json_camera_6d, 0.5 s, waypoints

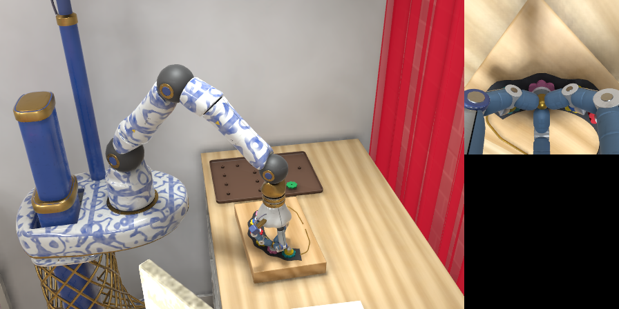R 116 251 1456, 5 86 52, -37 -46 80, 8, tips 0 -12 132, 12 6 132, -10 6 132. Base. Camera 1871, -4 -86 -52
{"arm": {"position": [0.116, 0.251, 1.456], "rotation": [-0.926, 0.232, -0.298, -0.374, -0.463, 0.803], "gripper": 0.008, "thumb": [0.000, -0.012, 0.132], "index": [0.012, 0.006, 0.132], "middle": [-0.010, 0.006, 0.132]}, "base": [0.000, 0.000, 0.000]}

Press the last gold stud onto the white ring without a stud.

{"arm": {"position": [0.116, 0.253, 1.457], "rotation": [-0.928, 0.230, -0.295, -0.371, -0.469, 0.801], "gripper": 0.005, "thumb": [0.000, -0.012, 0.131], "index": [0.011, 0.005, 0.131], "middle": [-0.009, 0.005, 0.131]}, "base": [0.000, 0.000, 0.000]}
